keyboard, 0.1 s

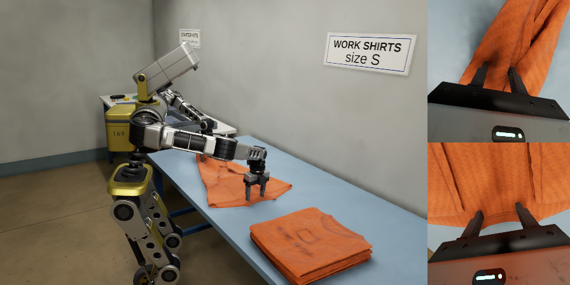R 203 709 1250, 0 100 0, 86 0 50, 70. L -27 702 1648, 0 100 0, 86 0 51, 44. Base. Camera 724, 1 34 94, 100 -2 0

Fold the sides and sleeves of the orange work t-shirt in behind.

L> x3
